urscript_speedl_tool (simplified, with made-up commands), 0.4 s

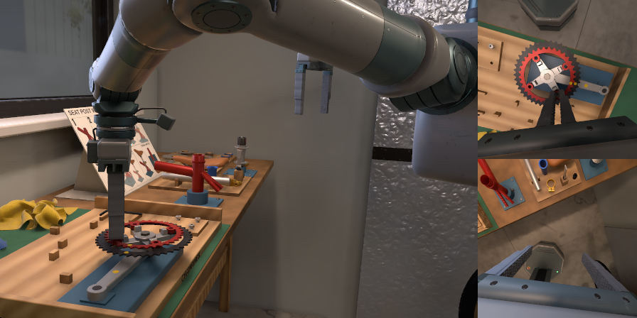R 225 70 1249, 0 100 0, 68 0 73, 128. L -205 262 688, -1 100 0, 22 0 -98, 11. Camera 1158, 1 18 98, 100 -4 0

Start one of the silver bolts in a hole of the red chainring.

right: speedl(in_tool([0.000, 0.000, 0.000, 0.00, 0.00, 0.00]), a=5)
right: rq_move(0)
left: speedl(in_tool([-0.001, -0.001, 0.001, 0.00, 0.00, 0.81]), a=5)
left: rq_move(203)
